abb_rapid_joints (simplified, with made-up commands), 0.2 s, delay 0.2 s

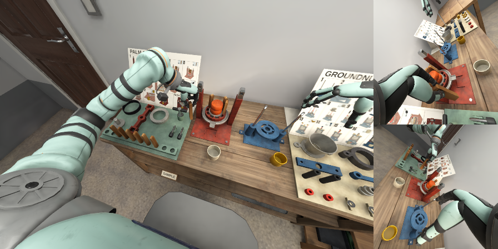R joints 56 81 -25 111 132 -87 9, 466 -254 293, -1 0 -100, 50 87 0, 81, tips 13 -10 103, 18 89 104, 3 90 105. L joints 53 50 -25 116 103 -98 32, 480 132 211, 0 -1 -100, -55 83 -1, 1, tips 13 -29 104, 13 -48 105, 6 -37 54. Torso joints 216. Base. Head 18 46. Camera 150 24 568, 54 21 -82, 30 -95 -5
T_ROB_R: MoveAbsJ [56.5,81.3,-24.9,111.2,131.8,-87.1,9.1], v10, fine, tool0;
T_ROB_R: g_MoveTo 80.6;
T_ROB_R: Set_thumb [12.7,-10.4,103.3];
T_ROB_R: Set_index [17.8,89.0,104.3];
T_ROB_R: Set_middle [3.4,89.6,105.3];
T_ROB_L: MoveAbsJ [52.7,50.1,-24.5,115.7,103.0,-98.2,32.4], v10, fine, tool0;
T_ROB_L: g_MoveTo 1.4;
T_ROB_L: Set_thumb [12.9,-28.7,104.4];
T_ROB_L: Set_index [13.3,-48.4,105.2];
T_ROB_L: Set_middle [5.7,-37.0,53.6];
Set_torso [216.0];
Set_base [0.0,0.0,0.0];
Set_head [17.9,46.0];

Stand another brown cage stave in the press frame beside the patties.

T_ROB_R: MoveAbsJ [56.4,81.4,-24.8,111.2,131.9,-87.0,9.1], v10, fine, tool0;
T_ROB_R: Set_thumb [12.6,-10.3,103.3];
T_ROB_L: MoveAbsJ [68.6,39.7,-33.2,100.5,90.5,-101.0,50.6], v400, fine, tool0;
T_ROB_L: g_MoveTo 0.0;
T_ROB_L: Set_thumb [13.9,-38.2,101.4];
T_ROB_L: Set_index [15.0,-39.3,102.2];
T_ROB_L: Set_middle [5.7,-37.5,53.2];
Set_head [17.8,46.0];
